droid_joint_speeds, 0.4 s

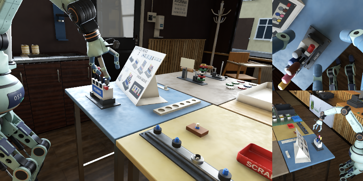R joints 28 30 82 33 53 101, 569 -199 199, 33 24 -91, -77 -50 -41, 80, tips 0 -48 147, 41 24 147, -42 24 146. Torso joints 256. Base. Camera 643 -948 378, 6 94 -33, 100 -5 4

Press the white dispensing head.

done
